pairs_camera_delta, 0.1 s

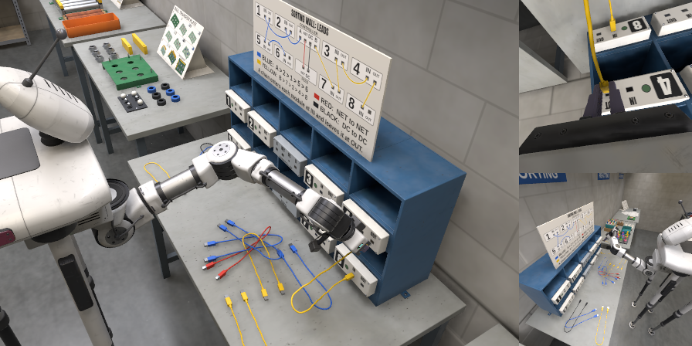R 276 194 1205, 54 43 72, -49 -54 68, 14. Base. Camera 1173, 0 -78 -62

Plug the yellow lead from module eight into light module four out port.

position x=+6 y=-2 z=+3 rotation rx=+0.1 ry=+0.0 rz=-0.1 grip=-14
